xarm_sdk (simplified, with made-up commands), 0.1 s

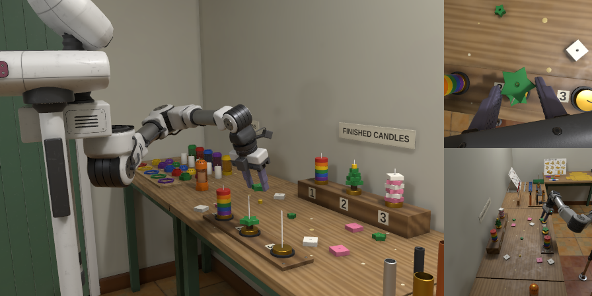R 658 -16 164, 33 17 -93, 44 -90 0, 48. Base. Camera 161 -1128 483, 32 93 -17, 94 -33 -3
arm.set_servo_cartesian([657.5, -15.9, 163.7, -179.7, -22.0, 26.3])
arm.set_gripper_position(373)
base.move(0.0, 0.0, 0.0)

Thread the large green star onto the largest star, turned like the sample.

arm.set_servo_cartesian([649.7, -15.8, 162.7, -179.8, -22.0, 26.3])
arm.set_gripper_position(323)
